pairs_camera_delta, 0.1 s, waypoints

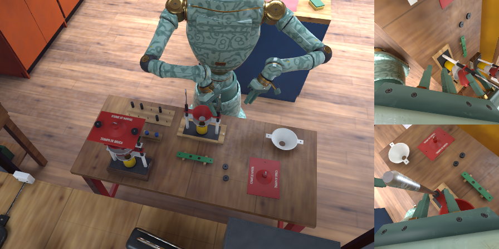R 147 -66 1450, 41 78 48, -69 61 -40, 36. L 305 -114 1494, -44 71 55, -74 7 -67, 24. Base. Camera 1365, -3 -57 -82

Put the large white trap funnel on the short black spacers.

R: position x=-15 y=-50 z=-4 rotation rx=+0.1 ry=-0.3 rz=-0.4 grip=+1 | L: position x=+53 y=+26 z=+8 rotation rx=+0.1 ry=-0.3 rz=-0.8 | base forward=+0 left=+0 turn_left=+0.0
